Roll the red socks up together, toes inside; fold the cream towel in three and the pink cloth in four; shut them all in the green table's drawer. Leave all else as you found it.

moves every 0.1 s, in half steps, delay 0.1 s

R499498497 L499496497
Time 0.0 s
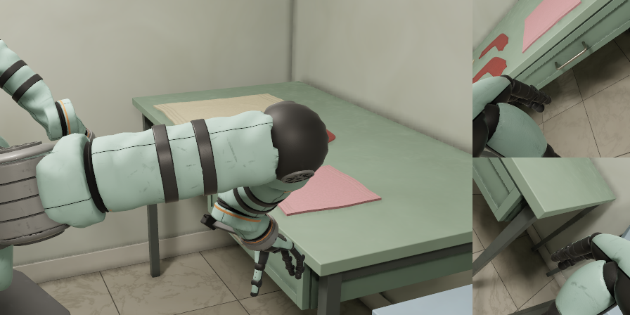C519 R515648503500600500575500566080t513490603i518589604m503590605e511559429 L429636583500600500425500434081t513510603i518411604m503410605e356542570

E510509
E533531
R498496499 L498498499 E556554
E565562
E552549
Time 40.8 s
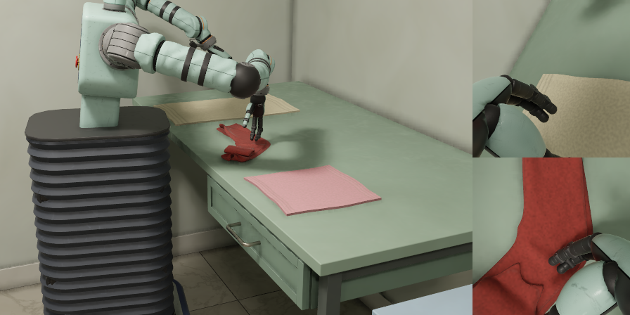C519 R511644724471577443535564569074t512496604i518583606m503583605e503592659 L490628835500600500401500511054t513494604i518427605m503427605e403555860

R493450486546500477500
R487462473550500475500e455538401
R481478463552500476500
R480490459552500474500
R478498459550500473500
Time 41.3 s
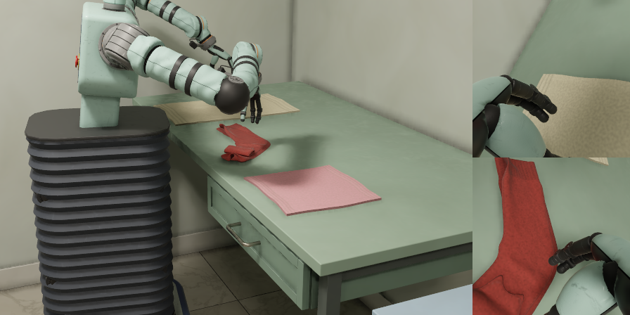C519 R509636719491598483545519587075t512496604i518583605m503583605e489602632 L490628835500600500401500511054t513494604i518427605m503427605e403555860

R479506461550500475500
R482516466552498476500
R484526470552498474500e362562437
R485532473550500473500
R488530477541502480500
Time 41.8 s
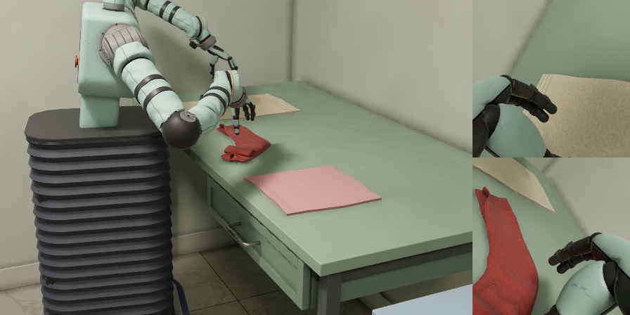C519 R505639712515594531542466584075t512496604i518583605m503583605e456616612 L490628835500600500401500511054t513494604i518427605m503427605e403555860

R491522482529502486500
R496512491516502491500
hold
hold
hold
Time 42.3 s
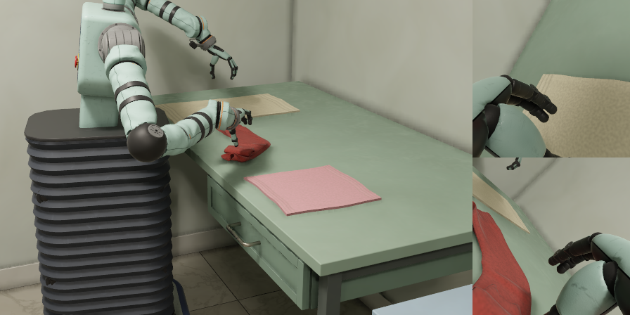C519 R504643710524585547539448576075t512496604i518583605m503583605e447618610 L491628835500600500401500510054t513494604i518427605m503427605e403555860

R493500484500498500500t500503500i500498500m500497500
R486500471t501505500i500496500m500495500
R484500466500498500500i500496500m500495500
R484502468t500505500i500496500m500495500
R486502469500498500500i500496500m500496500
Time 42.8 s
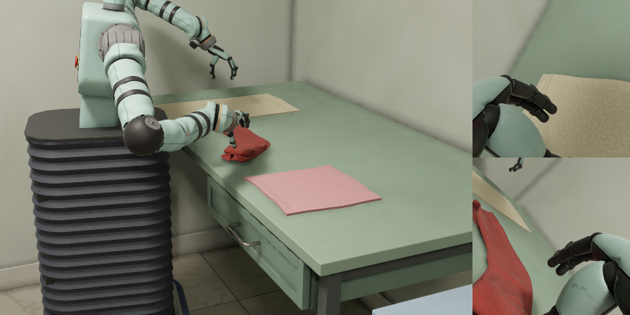C519 R502644704523585547538448576065t513501605i518579606m503579605e445608604 L490628835500600500401500511054t513494604i518427605m503427605e403555860

R486504469t500503500i500499500m500499500
R488522477500498500500t500509500i500496500m500497500
R491540486t500501500i500499500m500499500
R496542491i500499500
R499532496t500496500
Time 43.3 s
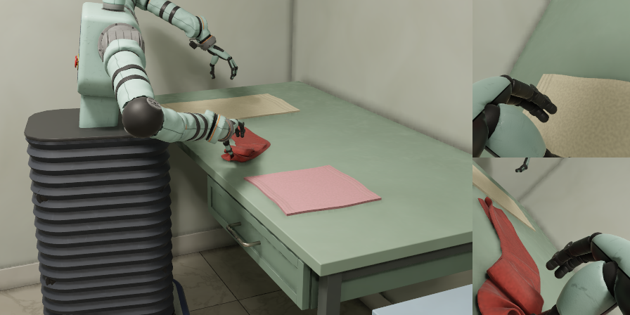C519 R499650698523585547537447577055t513507605i518575606m503575605e448599600 L490628835500600500401500510054t513494604i518427605m503427605e403555860

R498518498
hold
hold
hold
R500500502t500501500i500498500m500497500
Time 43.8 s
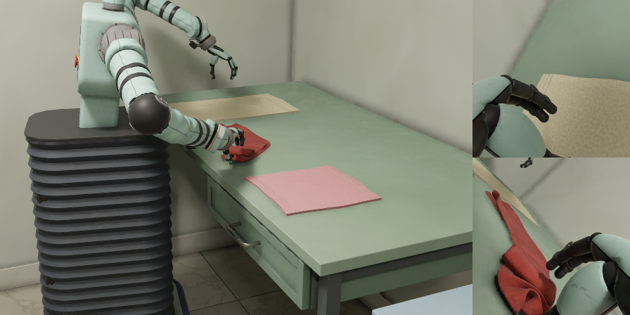C519 R499654698523585547537448577057t512505605i518575606m503575605e450598601 L490628835500600500401500510054t513494604i518427605m503427605e403555860

R499502504t500504500i500496500m500495500
R501502506m500495500
R501502506t500504500i500496500m500495500
R501502506t500504500i500496500m500495500
R501502506t500504500i500496500m500495500
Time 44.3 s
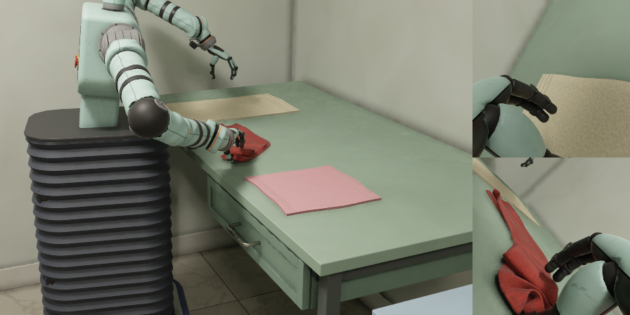C519 R500655699522585547537448577044t513511605i518569606m503568605e450601602 L490628835500600500401500510054t513494604i518427605m503427605e403555860

Rt500504500i500496500m500495500
R501500504t500504500i500495500m500495500
R501502506i500495500m500495500
Rt500504500i500494500m500495500
R499500504t500503500i500494500m500495500
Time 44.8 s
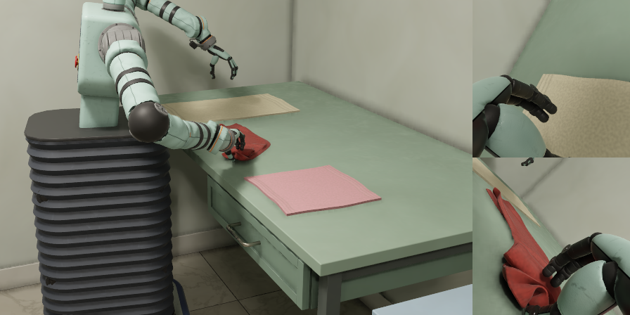C519 R500656700522585547537448577031t513518604i517562606m503560605e449603602 L490628835500600500401500510054t513494604i518427605m503427605e403555860

R501502504t500503500i500494500m500495500
Rt500504500i500494500m500495500
Rt500503500i500494500m500495500
Rt500503500i500494500m500495500
R497496504t500504500i500494500m500495500
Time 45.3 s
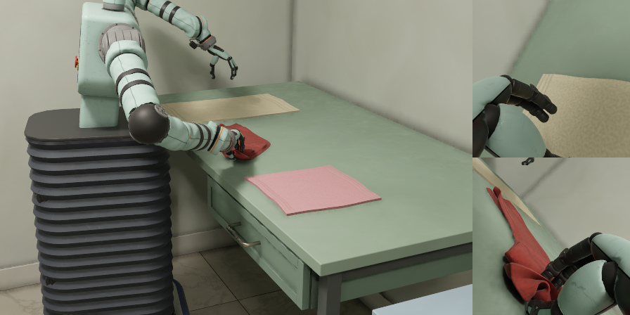C519 R501656701522585547537448577017t513523604i517553606m503552605e449604603 L490628835500600500401500510054t513494604i518427605m503427605e403555860

R500488508491498504500i500494500m500495500e473542513
R503482513482498509500t500504500i500493500m500495500
R507476516475500511500t500504500i500493500m500495500
R510472520469502514500t500504500i500493499m500495500
R511474525466502516500t500505500i500493498m500495500
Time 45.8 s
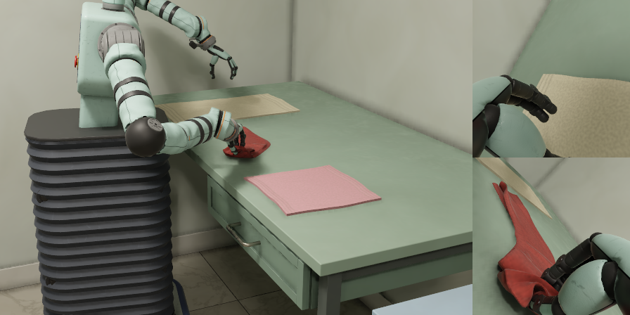C519 R502652704514594531540466585004t513528605i518544606m503545606e449614609 L490628835500600500401500510054t513494604i518427605m503427605e403555860

R511476525466500516500t500505500i500494498m500494500
R510480522464500515500t500506500m500494500
R508486520464500515500t500506498m500497498
R508488520466500516500t501513496i499492497m501495497
R510490520466500516500t501519494i498488495m501494496
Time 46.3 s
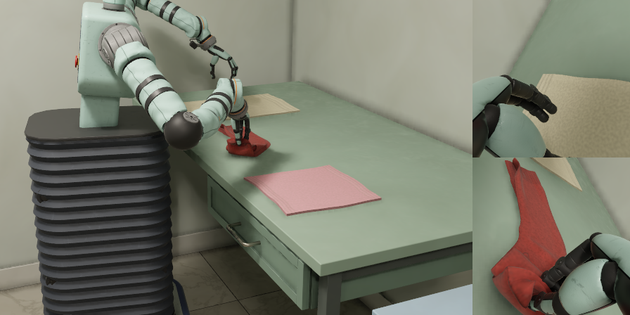C519 R505648710500600499543501590001t513528605i518542605m503542606e472612620 L490628835500600500401500510054t513494604i518427605m503427605e403555860

R510492522466500516500t501519494m501493497
R510494522466500516500
R508498522466500518500
R508500522466500518500
R510502522466500516500
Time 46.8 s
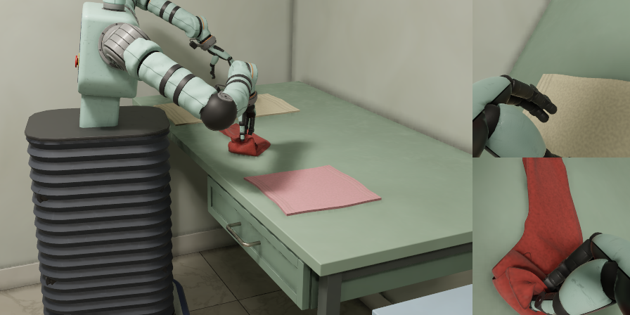C519 R507648715484593467540537584000t512528606i514541605m504541606e491604638 L490628835500600500401500510054t513494604i518427605m503427605e403555860

R510504522466500516500
R510506522466500516500
R510508522467500514500
R508510520467498514500
R508510520469500514500
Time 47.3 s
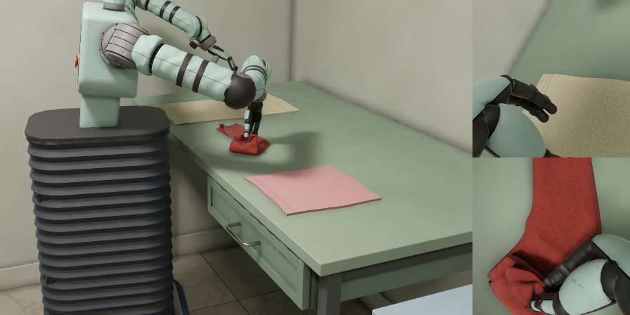C519 R510650720472576442533565569000t512528606i514541605m504541606e501598655 L490628835500600500401500510054t513494604i518427605m503427605e403555860

R507506516475500511500
R504504511482500509500
hold
hold
hold
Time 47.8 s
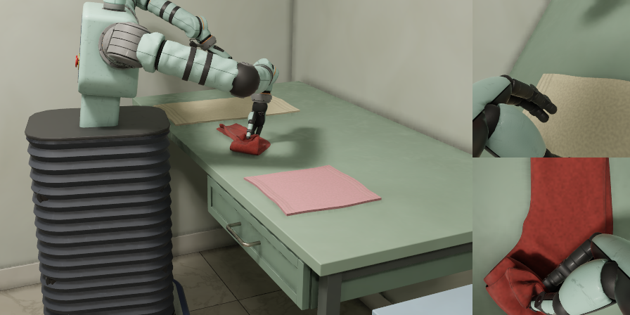C519 R511652723466562429527578556000t512528606i514541605m504541606e504594670 L490628835500600500401500510054t513494604i518427605m503427605e403555860

R498498498500500500500
R500498500
R504498511502500498500
R508500520505500497500e496514518
R510504522507500497500
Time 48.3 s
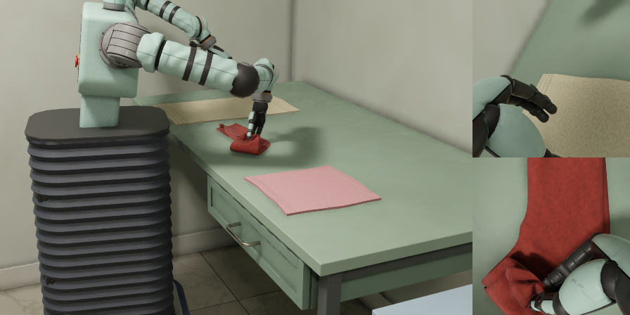C519 R512652726467563430527577557000t512528606i514541605m504541606e503596672 L490628835500600500401500510054t513494604i518427605m503427605e403555860

R508506522509500496500
R504504511
hold
hold
hold
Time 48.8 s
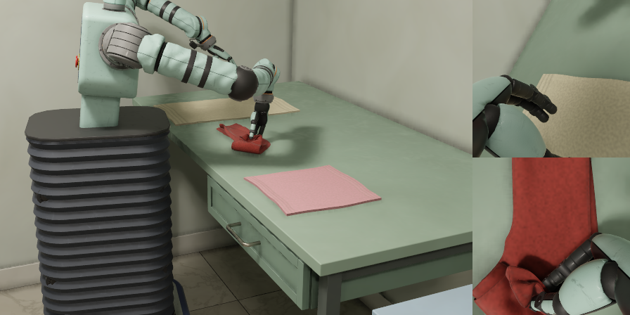C519 R514653729468567433529575560000t512528606i514541605m504541606e503597674 L490628835500600500401500510054t513494604i518427605m503427605e403555860

R498494498m500495497
Rt501507498i502498500m500506501
R498492498t500485501i502520503m499527502
R498490498t500469499i502537501m500535500
R498490500t501467498i502536500m500533498
R498490500t501479498i501523498
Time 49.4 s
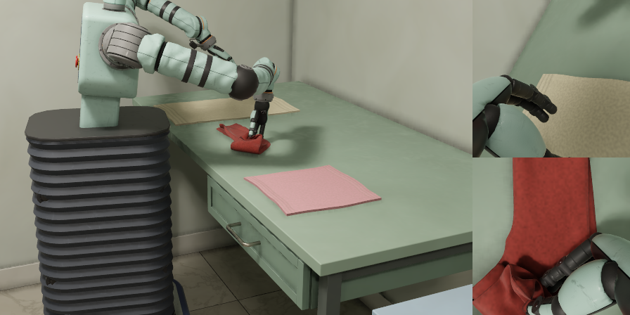C519 R513652729468567433529575560043t512509606i516563609m503568608e503596674 L490628835500600500401500510054t513494604i518427605m503427605e403555860

R500490500i501515497m501514498
R502492500i501513496m501512498
R503488505504500499500i501513495m501510498
R504482509509500498500i501511495m500508499
R504476511509500496500i501507495
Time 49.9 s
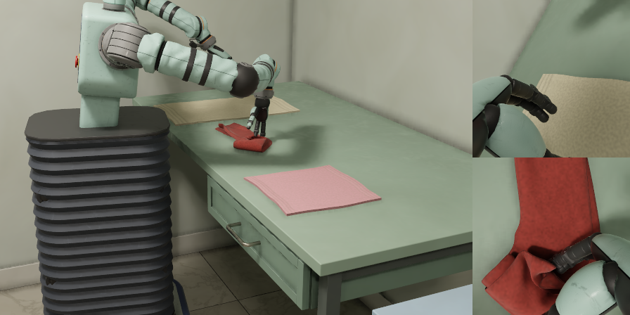C519 R514649730469568434529573562077t513495605i518583606m504586604e503595673 L490628835500600500401500510054t513494604i518427605m503427605e403555860

R502472509511500494500i500500499m500499501
R503460507523500488500i500497502m500495501
R500448502536500483500i500496503
R493450486545500481500
R488460471549500479500e471538400
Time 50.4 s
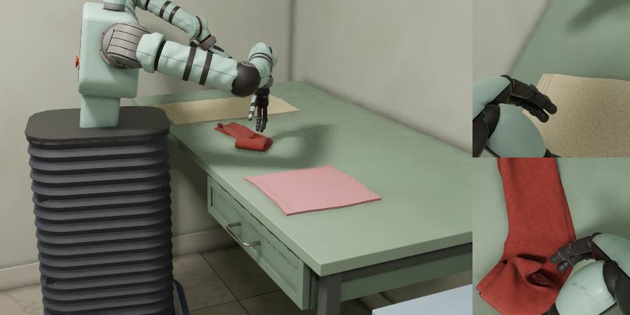C519 R515640733477585452536553576076t513495605i518585605m504584605e503595661 L490628835500600500401500511054t513494604i518427605m503427605e403555860

R482472458549500477500e455552391
R476484448548500477500e437556387
R474494446547500479500e420560390
R476500448549500479500
R479510455549500479500
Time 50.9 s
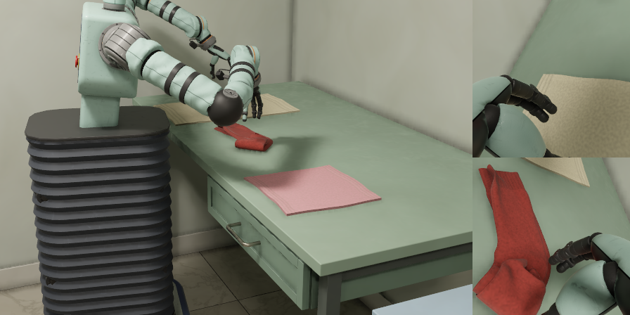C519 R511635724496600491543510590076t513495605i518583605m504584605e490606636 L490628835500600500401500511054t513494604i518427605m503427605e403555860

R483518464548500477500
R486528471548500477500
R487532475548500477500
R490528480538500481500
R495522485527502487500
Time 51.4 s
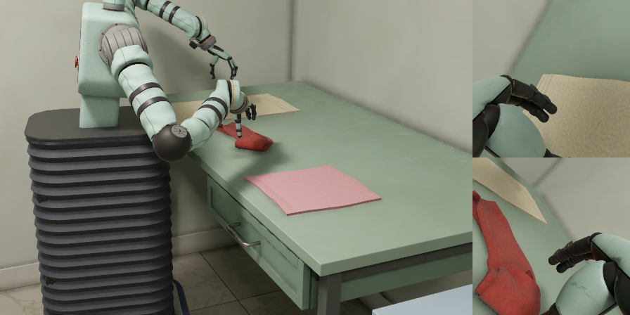C519 R507641716518590539538457582075t513495605i518583605m504584605e453622616 L490628835500600500401500511054t513494604i518427605m503427605e403555860

R498512491516502493500
hold
hold
hold
R505500507500494500500t500502500i500498500m500497500
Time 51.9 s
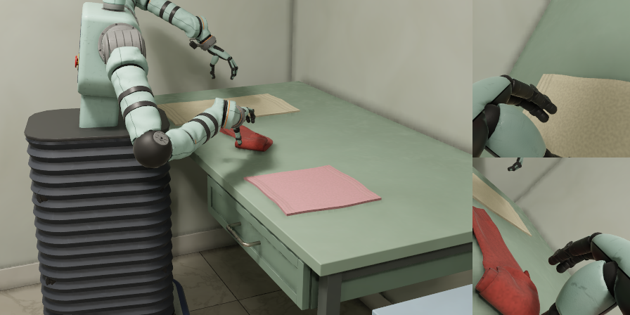C519 R507643715522585547537448577075t513495605i518583605m504584605e449623615 L491628835500600500401500510054t513494604i518427605m503427605e403555860

R514500513500490500500t500505500i500495500m500495500e533492509
R520500514500490500500m500495500e537492510
R519500516500490500500t499504500i500496500m500495500
R519500516500488500500t499500500i499500500m500499500
R518504514500490500500t500505500i500497500m500498500
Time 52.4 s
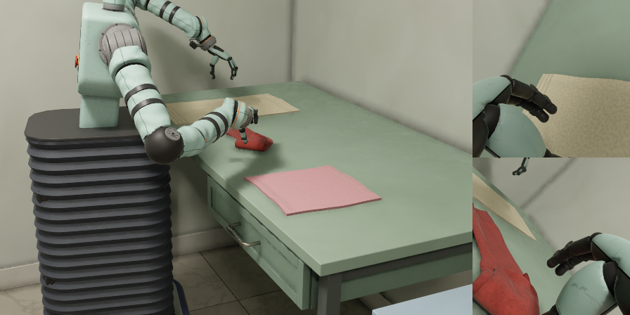C519 R512644719518585549530448580064t513500605i518578605m504577605e460620617 L491628835500600500401500510054t513494604i518427605m503427605e403555860

R512522511500492500500t500501500i500498500
R507538507t500502500
R504540503500498498500t500508500i500495500m500496500
R500532500t500501500i500499500m500499500
R498518498
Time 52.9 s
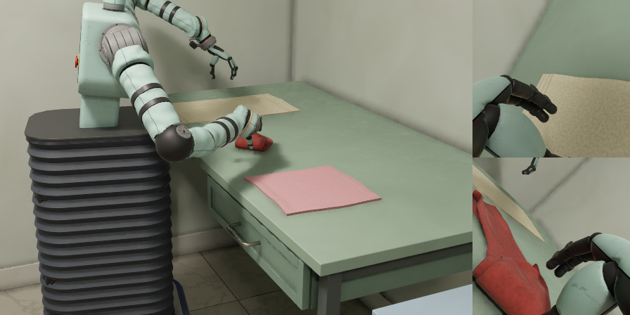C519 R514652721516585550525447581056t513506605i518574605m504575605e461623621 L490628835500600500401500510054t513494604i518427605m503427605e403555860

Ri500502500
Rt500498500
Rt500497500
Rt500501500i500498500m500497500
R500500500t500503500i500496500m500495500
R500500502i500496500
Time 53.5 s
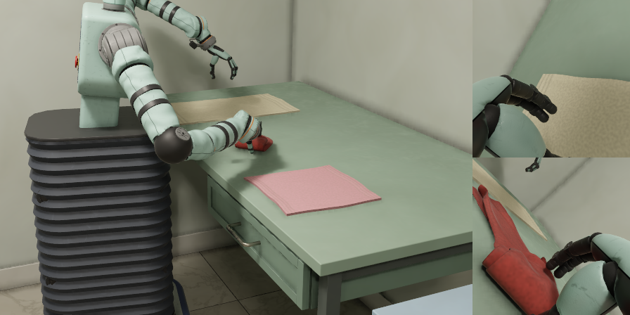C519 R514654721516585550525448581054t513506605i518573605m504573605e461623621 L490628835500600500401500510054t513494604i518427605m503427605e403555860

R499500504t500503500i500496500m500495500
R499500506t500503500i500496500m500495500
R499502506t500503500i500495500m500495500
R499502504500500500500t500503500i500495500m499495500
R501502504t500504500i500495500m499495500
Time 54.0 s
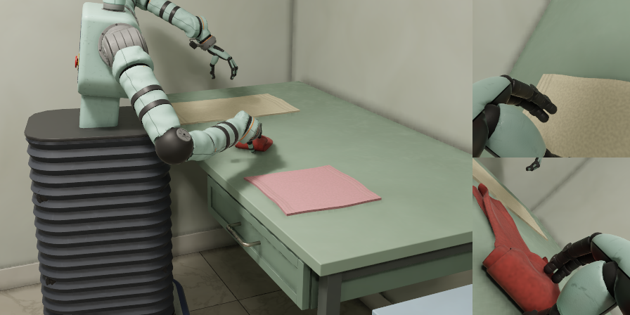C519 R515655722516585550525448581041t513512605i518567606m504565605e462624622 L490628835500600500401500510054t513494604i518427605m503427605e403555860

R501502504t500504500i500495500m500495500
R501502504t500504500i500495500m500495500
R501500504t500504500i500494500m500495500
R499500504t500504500i500494500m500495500
R499500504t500504500i500494500m500495500
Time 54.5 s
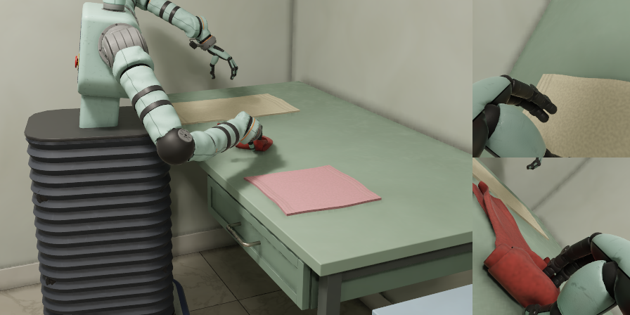C519 R515656724516585550525448582026t513519605i518558606m503558605e462624623 L490628835500600500401500510054t513494604i518427605m503427605e403555860

R500500502t500504500i500494500m500495500
Rt500504500i500494500m500495500
Rt500505500i500494500m500495500
R498496502t500505500i500493500m500495500
R499490506491498502500t500505500i500493500m500495500
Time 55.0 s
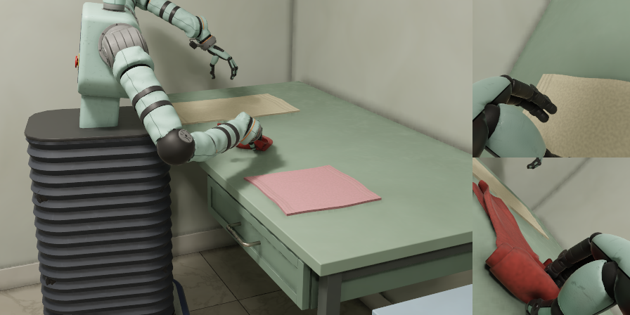C519 R515656724516585550525448581013t513524605i518550606m503551606e462625624 L490628835500600500401500510054t513494604i518427605m503427605e403555860

R498484510483496505500t500506500i500492500m500494500
R499478516476496507500t500507499i500491498m500494499
R500474520470496508500t500508499i500491497m500494499
R502474521467496510500t500503499i500493498m500493499
R500476522467496510500t500504499i499497499
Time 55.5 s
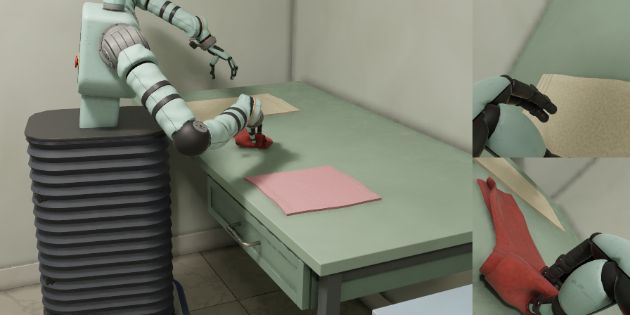C519 R516651728508595529525470592008t513524606i519545606m503545606e475619629 L490628835500600500401500510054t513494604i518427605m503427605e403555860

R500480522466494507500m500493499
R500484518466494507500t500512497i499495498m501497498
R500488518466496507500t501518495i499491497m501497497
R498490520468496508500t501522493i499488495m501495496
R498490520468496508500
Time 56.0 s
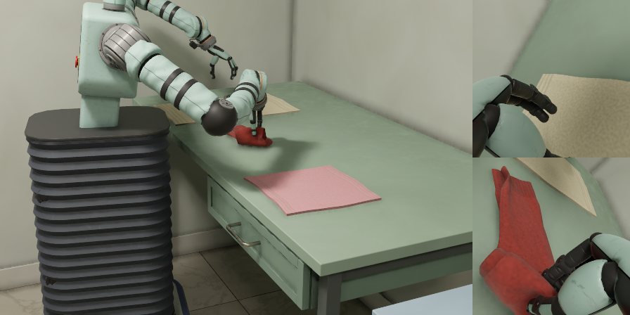C519 R516649733501600500522500598006t513525606i518544606m503543606e488611639 L490628835500600500401500510054t513494604i518427605m503427605e403555860

R500492520466496507500
R500494520466494507500i497490496
R500496520466494505500
R500498520466496505500
R500500520466496505500
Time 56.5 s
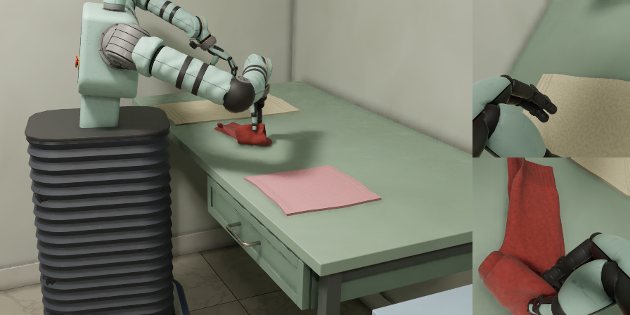C519 R516648738494594465516535592006t512524606i517543606m503543605e501599660 L490628835500600500401500510054t513494604i518427605m503427605e403555860

R498504520469496504500
R498506520469496504500
R498506520467496503500
R498506520467494503500
R500508518467494503500
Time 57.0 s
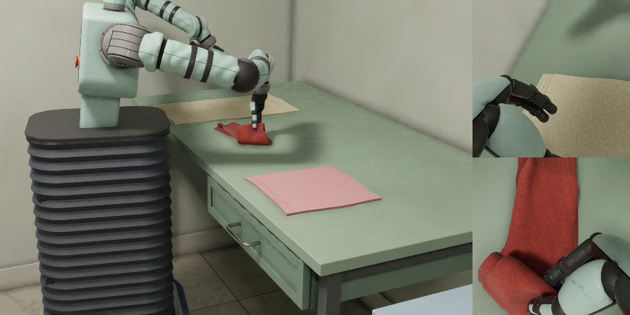C519 R516650743492578437510563577006t512524606i517543606m503543605e504592682 L490628835500600500401500510054t513494604i518427605m503427605e403555860

R498510518469496504500
R497506514475496503500
R498502510482496500500
R499500504490498500500
hold
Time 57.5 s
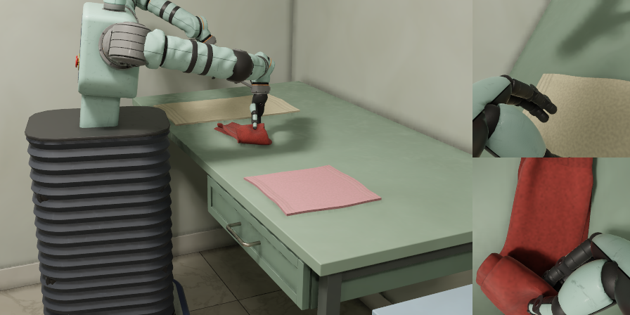C519 R516652747492562422506579562005t512524606i517543606m503542605e500590698 L490628835500600500401500510054t513494604i518427605m503427605e403555860

hold
hold
hold
hold
hold
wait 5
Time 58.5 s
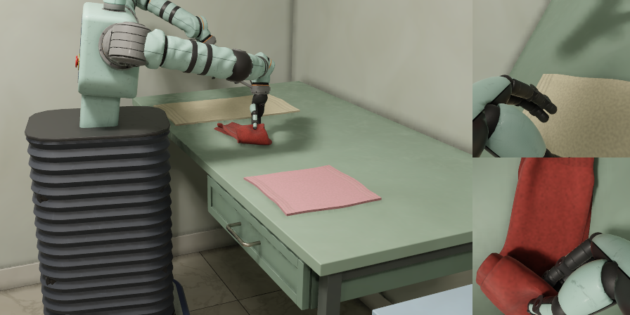C519 R516652747492562422506578562005t512524606i517543606m503542605e500590698 L490628835500600500401500510054t513494604i518427605m503427605e403555860

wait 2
R498494498t502520494i500490496m500496498
Rt501509498i500502500m500507501
R498492498t500486501i500525503m500522503
R498490498t500470499i499539500m500537501
R498488498t500467498i499534498m501531499
R498488500t500479497i500521496
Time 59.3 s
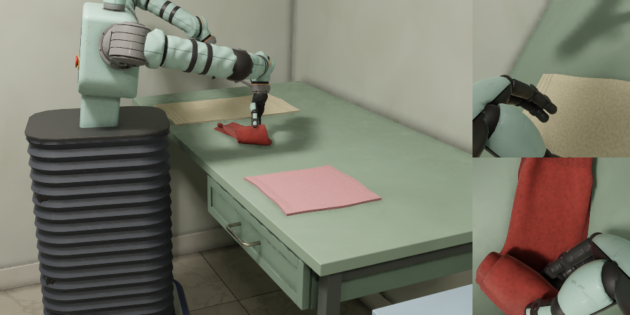C519 R516650747492562422506578562052t513507607i518572608m503570608e500589698 L490628835500600500401500510054t513494604i518427605m503427605e403555860

R498490502t500492498i500509498m500510498
R498488502i500506499m500506499
R499482506504500499500
R500478512511500498500
R500474512515500499500i500499500
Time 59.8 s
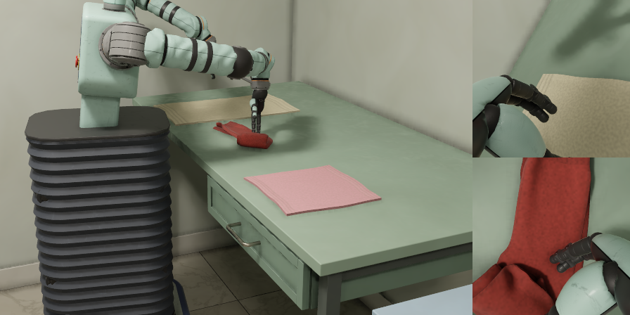C519 R516647749493564423506577564080t513493604i518587605m503585605e501588698 L490628835500600500401500510054t513494604i518427605m503427605e403555860

R500470510519500498500
R499464506533500497500
R500458498548502495500
R503462486552506494500e512526400
R505470475553510492500i500503499e503540396
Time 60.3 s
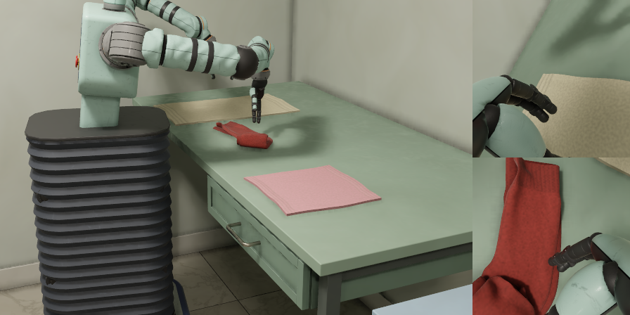C519 R517639751495585447509553584078t513493604i518582606m504586605e505589680 L490628835500600500401500511054t513494604i518427605m503427605e403555860

R509478465553514492500
R510484459551516492500
R508492459551518490500
R504500458551518490500
R502508462553512490500
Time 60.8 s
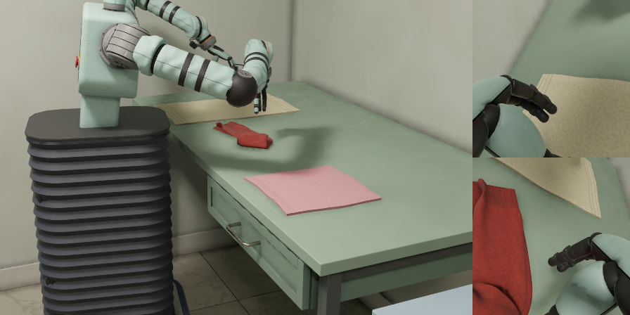C519 R519635744500600494525506597078t513493604i517583606m504586605e498603650 L490628835500600500401500511054t513494604i518427605m503427605e403555860

R499516465553506488500
R496526469554502484500
R493532474552500484500
R492528478542500486500
R495520485531502490500e445538479
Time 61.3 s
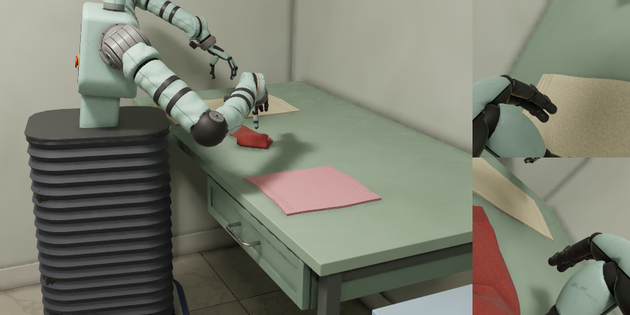C519 R519641737512591541526457587078t513493604i517583606m504586605e476621633 L490628835500600500401500511054t513494604i518427605m503427605e403555860

R498512491517502495500e469522492
Re490508500
hold
hold
R490500488500498500500t500505500i500502499m500497500
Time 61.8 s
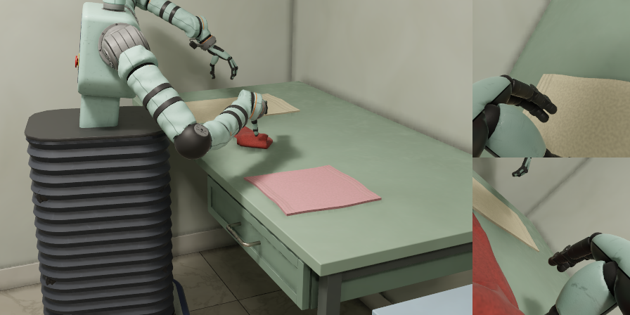C519 R519643736516585550525448581078t513493604i517583606m504586605e472624632 L491628835500600500401500510054t513494604i518427605m503427605e403555860

R480502476500496500500t500507500i500496499m500495500
R477502473500496500500t500507500i500494499m500495500
R479506473500496500500m500495500
R486524479500496500500m500495500
R490542488m500497500
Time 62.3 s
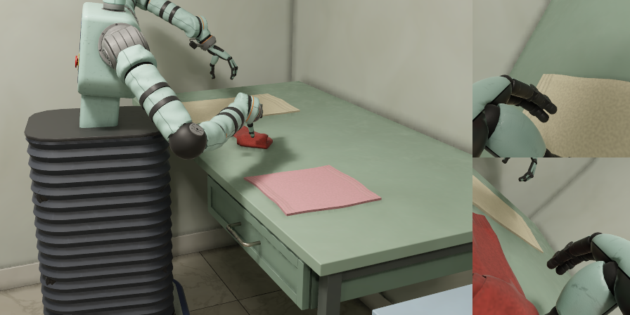C519 R515645730514585550523448582064t513501604i517577605m504579605e468622625 L490628835500600500401500510054t513494604i518427605m503427605e403555860

R495542493
R496532497
R496516499
R498502500
hold
